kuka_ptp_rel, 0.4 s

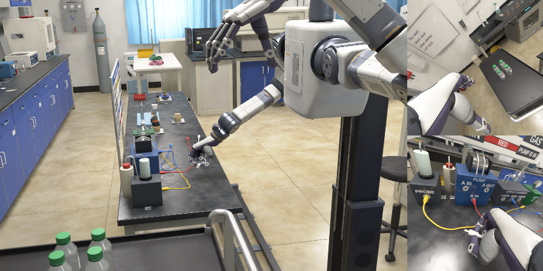R joints -26 52 -13 114 4 -40 86, 395 -344 66, 18 31 -93, 86 -51 0, 1, tips 18 34 106, 19 56 108, 7 45 63, -10 42 56, -22 41 51. L joints -4 90 53 115 95 -101 25, 383 434 604, 0 0 -100, -100 0 0, 96, tips 15 12 123, 21 -106 124, 4 -106 125, -13 -107 122, -28 -104 102. Torso joints 907. Base. Camera 555 1208 725, -11 -94 -32, -99 13 -3

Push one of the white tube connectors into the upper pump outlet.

R: PTP_REL {A1 8.36, A2 -11.60, A3 3.31, A4 -2.02, A5 -6.68, A6 -20.06, A7 9.12}
R: GRIP(0.4)
R: SET_thumb({thumb_x 0.1, thumb_y 1.0, thumb_z -0.9})
R: SET_index({index_x 0.7, index_y -2.5, index_z -1.3})
L: PTP_REL {A1 0.00, A2 0.17, A3 0.00, A4 -0.17, A5 0.09, A6 0.03, A7 -0.03}
SET_torso({t1 -1.0})
